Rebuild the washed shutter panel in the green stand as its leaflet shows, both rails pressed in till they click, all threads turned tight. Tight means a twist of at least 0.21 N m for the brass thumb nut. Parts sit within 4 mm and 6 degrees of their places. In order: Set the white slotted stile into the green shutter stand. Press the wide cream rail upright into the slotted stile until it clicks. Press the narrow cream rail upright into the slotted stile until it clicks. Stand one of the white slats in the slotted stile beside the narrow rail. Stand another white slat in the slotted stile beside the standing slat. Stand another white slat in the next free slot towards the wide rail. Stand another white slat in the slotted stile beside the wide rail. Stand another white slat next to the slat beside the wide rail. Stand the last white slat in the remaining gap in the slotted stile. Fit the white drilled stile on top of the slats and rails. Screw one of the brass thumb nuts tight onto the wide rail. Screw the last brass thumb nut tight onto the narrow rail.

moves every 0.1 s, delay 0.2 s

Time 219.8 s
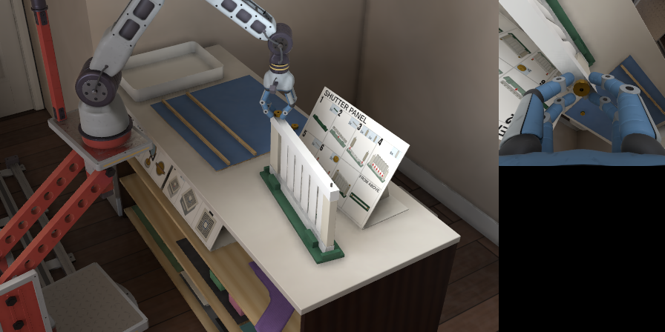C536 R523788713500600500403500524020t519482647i518518647m482518646r482482646e444674716

hold
R500500500500501500500t500502500i500498500m500499500r500501500
R500500500500503500500t500506500i500495500m500496500r500504500
R501500500500507500500m500496500r500504500
R501500500500513500500t500506500i500495500m500496500r500504500
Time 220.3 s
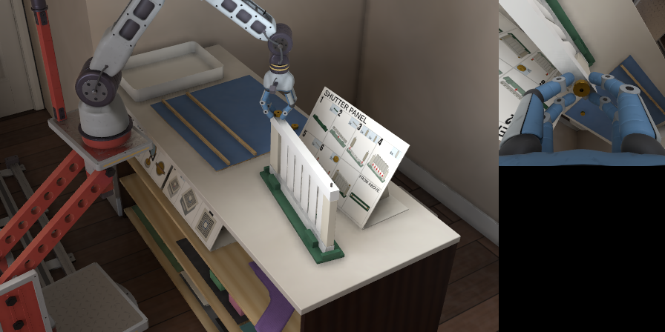C536 R523788713500600500403500525019t519482647i518518647m482518646r482482646e444675716

R500501500500524500500t500506500i500495500m500495500r500504500
R500501501500535500500t500506500i500495500r500504500
R500500500500547500500t500506500i500495500m500495500r500505500
R500500500499555500500i500495500m500495500r500505500
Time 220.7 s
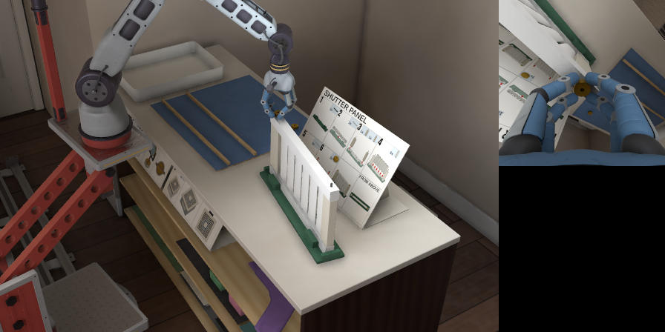C536 R524788713500600500409500542006t519490647i518512647m482513646r482486646e444675715

R500500500499560500500t500500499i500495500m500495500r500499500
R500500501500561500500t500505497i500495497m500494497r500504498
R500500500500561500500t500511495i500488494m500488494r500512495
R500500500500560500500t500515494i500484492m500484492r500517493
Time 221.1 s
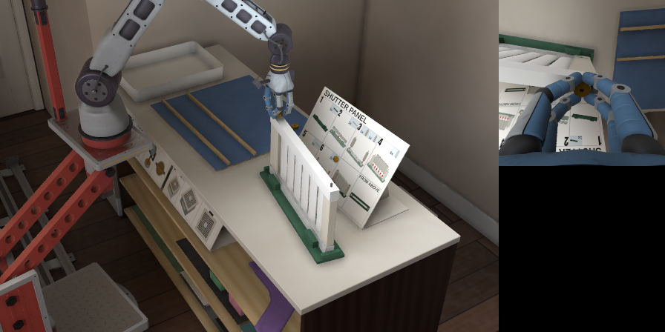C536 R524788714500600500459500591000t519493647i518507647m482509647r482491647e444675716

R501500500500560500500i500484492
R500500500500561500500m500486493
R500500500500561500500
R500500500499561500500
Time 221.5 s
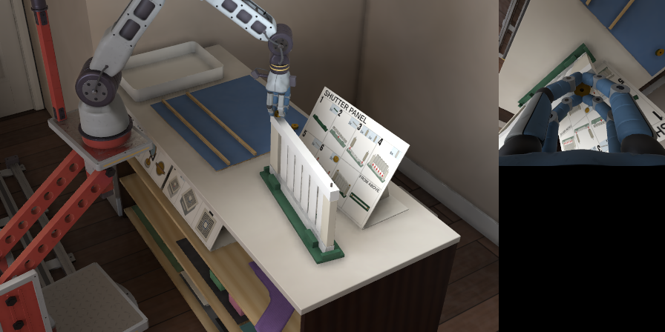C536 R524789714500600500540500592000t519496647i518506646m482506645r482495645e444675716

R500500500499561500500
R500500500500561500500
R500500500500561500500
R500500500500561500500
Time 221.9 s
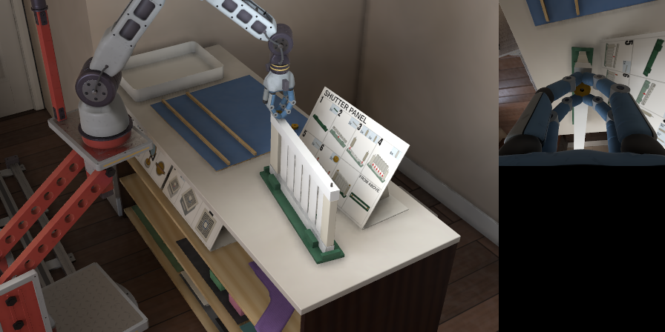C536 R524789714500600500595500531000t519496647i518506646m482506645r482495645e444675716

R500500500499561500500
R500500500499561500500
R500500500499560500500
R500500500500560500500
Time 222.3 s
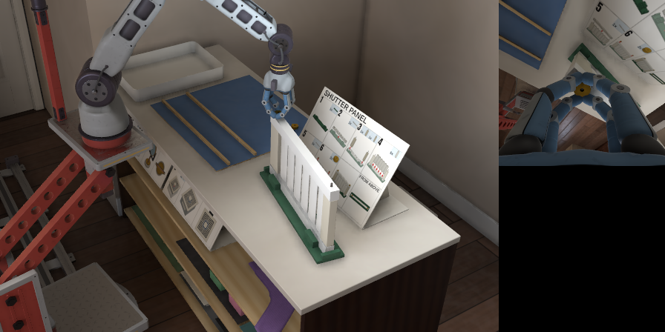C536 R524789714500600500586500450000t519496647i518506646m482506645r482495645e444675716

R500500500500561500500
R500500500500561500500
R500500500499561500500
R500500500499561500500t499512494
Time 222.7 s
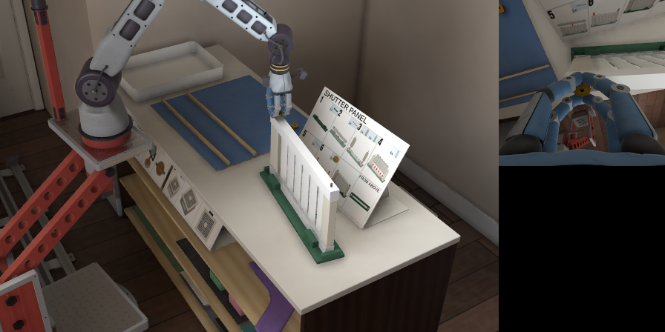C536 R524789714500600500521500402000t519496647i518506646m482506645r482495645e444675716

R500500500499561500500
R500500500500561500500
R500500500500561500500
R500500500500557500500
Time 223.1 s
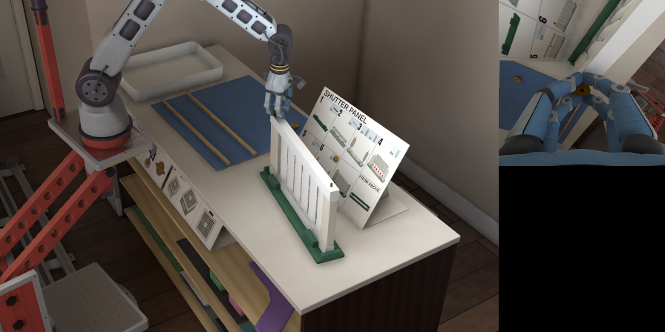C536 R524789714500600500441500419000t519496647i518506646m482506645r482495645e444675716

R500500500499537500500
R500500500500516500500t499510495i500486494m500488495r500510495
R500500500500503500500t500509496i500488495m500491496r500508496
hold
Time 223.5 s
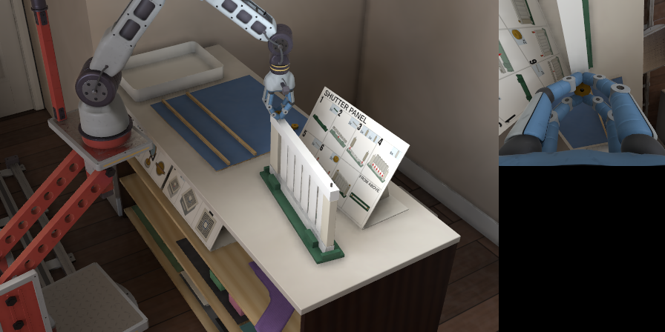C536 R524789714500600500402500479000t519496647i518506646m482506645r482495645e444675716

hold
R500500500500499500500t499507496i500490495m500492496r500506497
R500500500500497500500t499499498i500498498m500500499r500499499
R500499500500492500500t499490500i500508500m500508501r500491501
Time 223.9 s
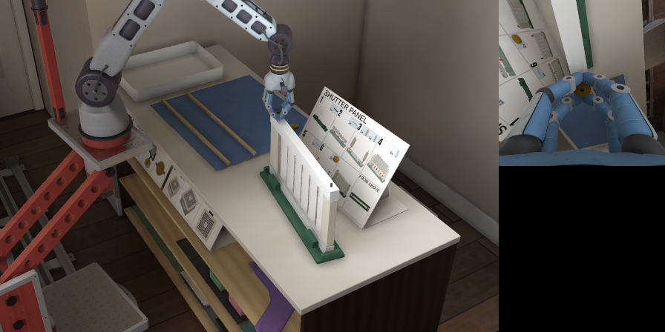C536 R524789714500600500402500482000t519495647i518507647m482507646r482495645e444675716

R500498500500487500500t500487500i500511500m500511501r500488501
R500495500500476500500t500489501i500511501m500512502r500488502
R500494500500465500500t500495500m500506501r500494501
R500493500500453500500i500502500m500502500
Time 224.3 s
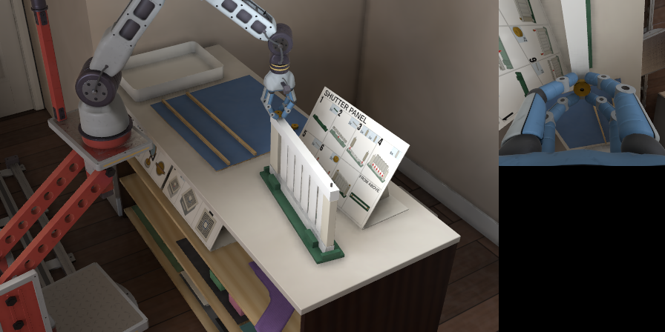C536 R524788714500600500405500469013t519485647i518514646m482514646r482485646e444675716

R500493500500445500500
R500494500501441500500
R500496500501440500500
R500499500500439500500
